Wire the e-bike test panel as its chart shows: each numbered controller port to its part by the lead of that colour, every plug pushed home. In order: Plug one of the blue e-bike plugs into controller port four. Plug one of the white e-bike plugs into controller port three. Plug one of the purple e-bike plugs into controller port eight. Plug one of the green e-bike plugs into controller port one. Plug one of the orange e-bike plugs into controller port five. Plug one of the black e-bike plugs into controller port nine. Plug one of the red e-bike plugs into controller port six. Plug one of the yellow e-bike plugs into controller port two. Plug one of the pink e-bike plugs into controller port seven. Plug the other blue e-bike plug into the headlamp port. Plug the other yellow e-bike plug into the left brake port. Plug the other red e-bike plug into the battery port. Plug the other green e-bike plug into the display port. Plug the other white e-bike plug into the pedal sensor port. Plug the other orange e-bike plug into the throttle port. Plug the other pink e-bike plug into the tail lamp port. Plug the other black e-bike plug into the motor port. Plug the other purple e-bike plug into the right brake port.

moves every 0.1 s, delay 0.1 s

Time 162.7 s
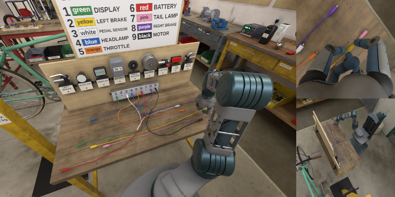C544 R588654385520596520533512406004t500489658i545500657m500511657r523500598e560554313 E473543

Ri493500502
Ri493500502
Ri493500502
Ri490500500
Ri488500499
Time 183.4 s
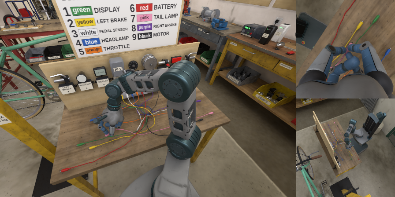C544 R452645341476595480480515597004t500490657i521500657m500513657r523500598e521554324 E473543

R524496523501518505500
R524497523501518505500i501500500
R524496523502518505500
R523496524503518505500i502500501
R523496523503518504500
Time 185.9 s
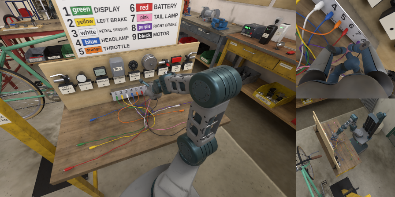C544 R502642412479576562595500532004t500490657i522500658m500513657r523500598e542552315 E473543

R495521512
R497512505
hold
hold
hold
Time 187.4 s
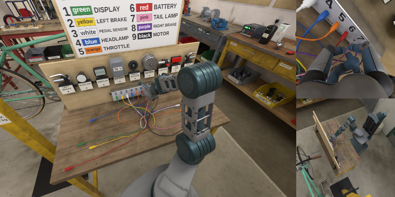C544 R499649419479574563595500532004t500490657i522500658m500513657r523500598e536554327 E473543

R499500505
R499500504
hold
R499500501
hold
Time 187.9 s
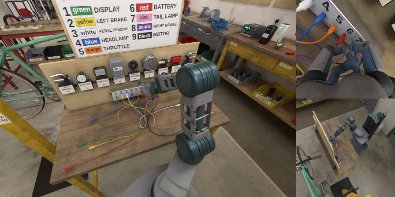C544 R499649421478574564595500532004t500490657i522500658m500513657r523500598e535555329 E473543

hold
hold
hold
hold
hold
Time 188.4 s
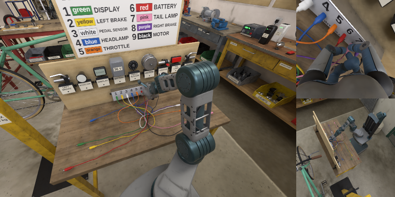C544 R499649421478574564595500532003t500490657i522500658m500513657r523500598e535555329 E473543

hold
hold
hold
hold
R499500503
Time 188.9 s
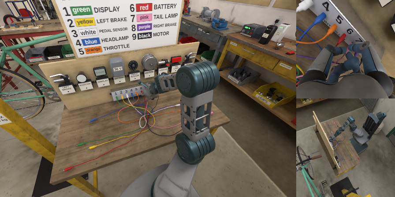C544 R499649421478574564595500532003t500490657i522500658m500513657r523500598e535555329 E473543

R498500506i499500499
R497500507
R497500508
R497500509i499500499
R497499511501500500500i499500500m500499500
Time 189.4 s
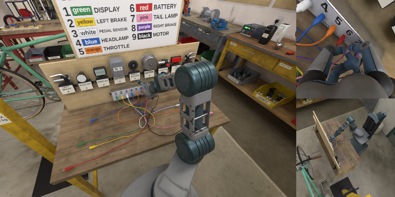C543 R498650422478574563595500532003t500490657i522500657m500512656r523500598e535555330 E473543

hold
Ri501500501
hold
Ri502500501
hold
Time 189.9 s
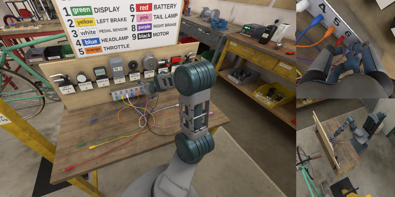C543 R498650424478574563595500532003t500490657i522500657m500513657r523500598e534556331 E473543

Ri502500501
Ri501500501
hold
hold
hold
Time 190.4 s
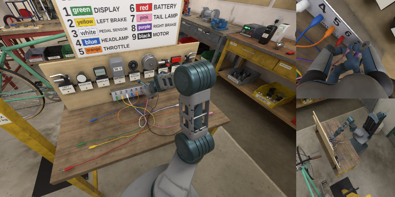C543 R498650423478574563595500532003t500490657i524500658m500513657r523500598e534556331 E473543

hold
hold
R499499502
R500499498
R502499494i498500499
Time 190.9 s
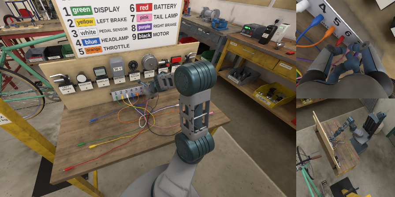C544 R498650423478574564595500532004t500490657i524500659m500513657r523500598e534556331 E473543

R503499491
R504500490m500497499
R504501491m500498499
R502500494
R501500497
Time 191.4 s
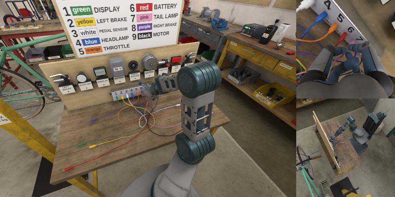C544 R500649419478573564595500532002t500491657i522500658m500512657r523500598e536555327 E473543

hold
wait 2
Rt500493501i507500499m500504501
hold
Ri507500499
R499500500t500498500i510500500
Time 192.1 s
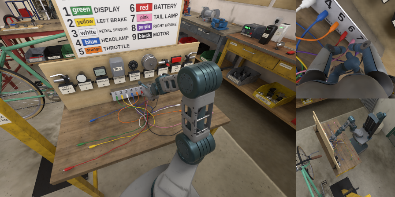C544 R500649418478574564595500532009t500486657i526500657m500514657r523500598e536554327 E473543

Ri511500500
Ri512500501
Ri512500501
Ri508500500
Ri505500500
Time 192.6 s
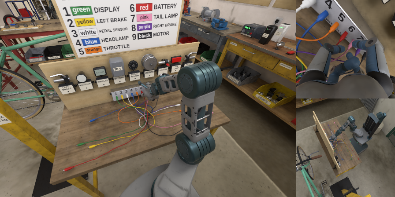C544 R500649418478574564595500532012t500484657i540500658m500515658r523500598e536554327 E473543

hold
hold
R501490494500499500500
R501480487499498500500
R494476480498493499500
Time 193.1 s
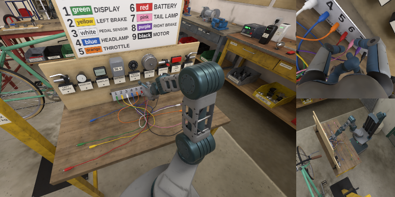C544 R500647417477574564594500533012t500484657i545500657m500515658r523500598e537554325 E473543

R486479476496488498500
R479486476494484497500
R476491477494482497500
R475494479494482496500
R474495479494482496500
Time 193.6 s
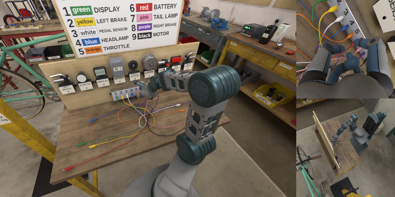C544 R490639405467579551583499555012t500484657i545500657m500516658r523500598e542552316 E473543

R473496480494482496500
R473498482494482495500
R473499483495482495500
R472500483496482495500
R472501484496483495500
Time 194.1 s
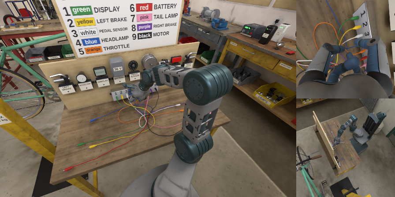C544 R476637394461586531561499579012t500484657i545500657m500516658r523500598e538552318 E473543

R472501485496483495500
R471501485496482495500
R471501484497482494500
R471502484498483494500e482505515
R471501484498483494500
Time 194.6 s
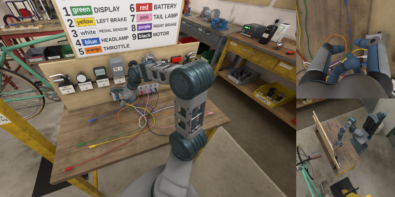C544 R461638385463592513533499594012t500484657i545500657m500516658r523500598e530553325 E473543

R472501484498483494500
R470502485499482493500
R470502485499482493500
R471502485499483494500
R471504485500483494500
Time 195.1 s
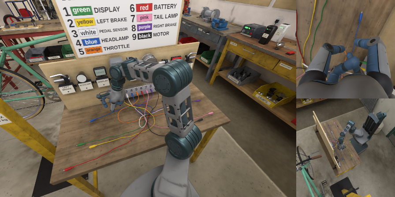C544 R446639377472596500501500600012t500484657i545500657m500516658r523500598e518556332 E473543

R470505486501483493500
R469506488501483493500
R468507489501483494500
R469507489502482494500
R469508490503482494500
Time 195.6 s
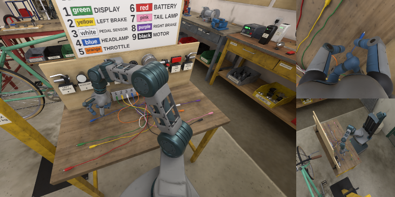C544 R430642370485599495470501595012t500484657i545500657m500516658r523500598e501560336 E473543

R467511495503483494500
R466514503503485495500
R471518518502490497500
R480521528
R489523523501499500500
